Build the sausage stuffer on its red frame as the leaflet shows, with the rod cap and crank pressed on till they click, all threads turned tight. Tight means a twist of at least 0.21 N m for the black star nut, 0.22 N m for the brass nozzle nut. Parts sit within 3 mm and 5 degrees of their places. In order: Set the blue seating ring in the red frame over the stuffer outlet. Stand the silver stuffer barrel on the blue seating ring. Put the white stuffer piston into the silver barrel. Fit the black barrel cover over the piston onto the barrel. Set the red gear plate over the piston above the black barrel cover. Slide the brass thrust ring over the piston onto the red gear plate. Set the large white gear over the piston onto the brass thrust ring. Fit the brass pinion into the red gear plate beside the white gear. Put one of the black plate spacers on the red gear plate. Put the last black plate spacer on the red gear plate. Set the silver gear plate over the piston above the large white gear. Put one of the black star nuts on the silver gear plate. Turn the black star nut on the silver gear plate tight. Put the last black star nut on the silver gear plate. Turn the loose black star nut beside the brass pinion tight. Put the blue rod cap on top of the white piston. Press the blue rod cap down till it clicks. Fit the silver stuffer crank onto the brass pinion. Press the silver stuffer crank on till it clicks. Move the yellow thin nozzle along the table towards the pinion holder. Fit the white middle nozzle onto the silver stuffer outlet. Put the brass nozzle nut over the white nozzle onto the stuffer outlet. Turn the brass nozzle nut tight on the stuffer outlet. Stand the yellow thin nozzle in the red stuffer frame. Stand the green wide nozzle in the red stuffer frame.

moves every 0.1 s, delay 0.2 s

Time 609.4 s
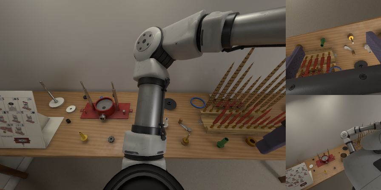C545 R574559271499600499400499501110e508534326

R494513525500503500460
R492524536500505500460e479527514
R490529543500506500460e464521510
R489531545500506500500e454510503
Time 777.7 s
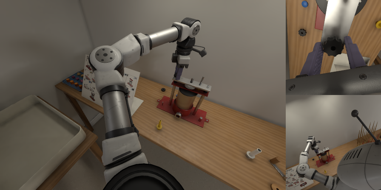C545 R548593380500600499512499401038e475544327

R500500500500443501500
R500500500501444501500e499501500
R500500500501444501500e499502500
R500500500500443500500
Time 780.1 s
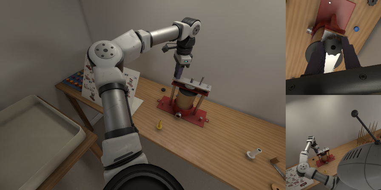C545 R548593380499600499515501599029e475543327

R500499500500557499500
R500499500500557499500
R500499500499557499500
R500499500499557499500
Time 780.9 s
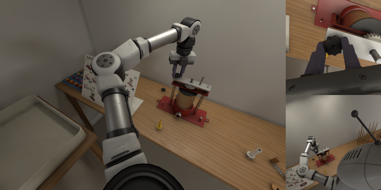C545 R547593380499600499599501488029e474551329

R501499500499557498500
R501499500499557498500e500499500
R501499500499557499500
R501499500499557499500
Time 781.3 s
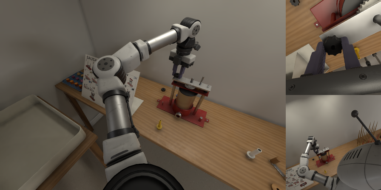C545 R547593380499600499550500414029e474554330

R501499500499557499500
R501499500499557499500e500496499
R501499500499557499500
R501499500499557499500
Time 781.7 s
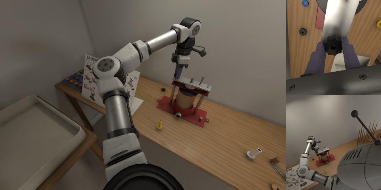C545 R547593380499600500471500404029e474555330

R501499499499557500500
R501499499499557500500e502494499
R501499499499557500500
R500499499499557500500
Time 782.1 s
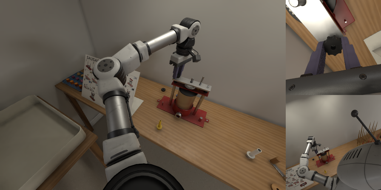C545 R548593380500600500415499447029e474556331

R500499499499557500500
R500498499499557500500
R500498499499557500500
R500498499499544500500
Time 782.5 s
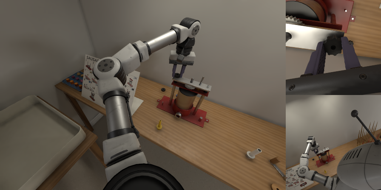C545 R548593380499600500406500535029e474557331

R500498499499523500500
hold
hold
hold
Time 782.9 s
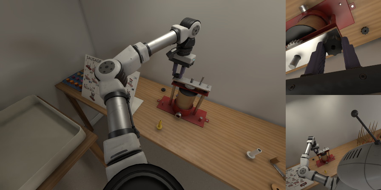C545 R548593380499600499428500569029e474558331

R500498499499499500510
hold
hold
hold
R500501501500488500500
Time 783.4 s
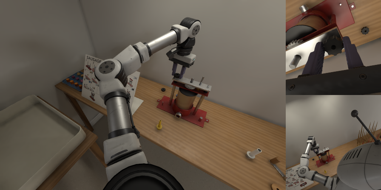C545 R548593380499600499427500569039e475558332

R500502501500467500500
R500502500500450500500
R500501500500444500500
R500500500500443501500
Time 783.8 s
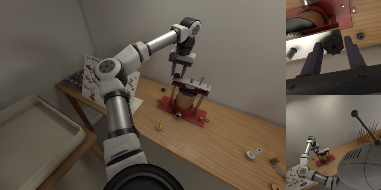C545 R548593380499600499410500544039e475557331

R500500500500443501500
R500500500500443501500
R500500500500443500500
R500500500501444500500
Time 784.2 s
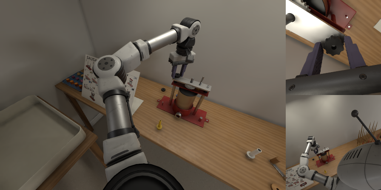C545 R548593380499600498411499455039e474553330

R500500499500444501500
R500500500500443501500
R500500500500443501500e501486495
R500500500501443501500
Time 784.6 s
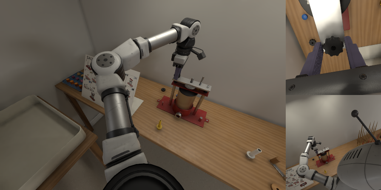C545 R548593380499600499472498404039e474549329

R500499500501443500500
R500500500500443500500
R500500500500444500500e500498499
R500500500500444501500e500501500
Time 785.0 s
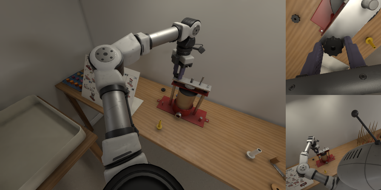C545 R548593380500600499551499414039e475544327

R500500500500443501500
R500500500500443501500e500501501
R500500500501443501500
R500501500501443501500e499501500
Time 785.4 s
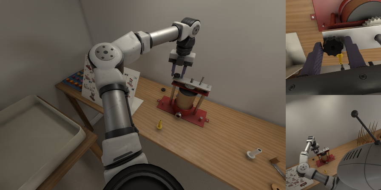C545 R548593380499600499598500478039e475544327

R500500500501443501500e499504501
R500500500500444500500
R500500500500443500500e501497499
R500499500500443501500e500500500
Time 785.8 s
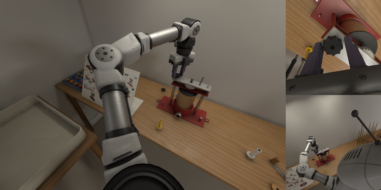C545 R548593380499600499588501547039e475544327

R500500500500443501500
R500500500500443501500
R500500500500443501500
R500500500500456501461
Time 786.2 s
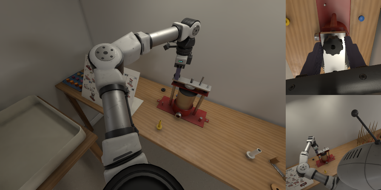C545 R548594380499600499515501599039e475542326

R500500500500478500500
R500500500500494500500
hold
hold
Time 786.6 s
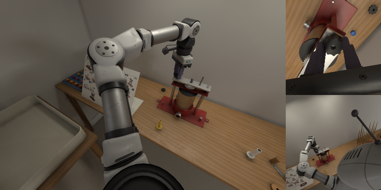C545 R548594380500600499475501597029e476540325

hold
R500500500500512500500
R500500500500534499500
R500500500500550499500
R500499500500556499500
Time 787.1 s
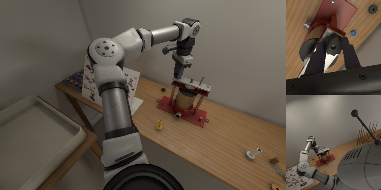C545 R548594380499600499487501599029e475541326

R500499500500557499500
R500499500500557499500e498515505
R500499501500556499500
R500499501499556499500
